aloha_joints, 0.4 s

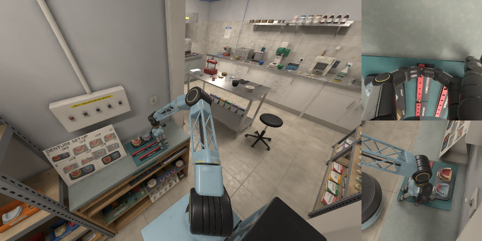R joints 38 65 45 90 123 -50 25, 781 -115 19, -1 0 -100, -100 -8 1, 0, tips 0 -12 157, 30 109 169, 0 9 159, -30 110 169. Torso joints 633. Camera 10 155 915, 63 -44 -64, -57 -82 0
[0.671, 1.141, 0.793, 1.578, 2.141, -0.881, 0.431, 0.00, 0.000, -0.012, 0.157, 0.030, 0.109, 0.169, 0.000, 0.009, 0.159, -0.030, 0.110, 0.169, 0.633]

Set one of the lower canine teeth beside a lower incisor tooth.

[0.679, 1.114, 0.808, 1.591, 2.150, -0.893, 0.425, 0.00, 0.000, -0.005, 0.153, 0.030, 0.099, 0.174, 0.000, 0.000, 0.153, -0.030, 0.107, 0.170, 0.633]
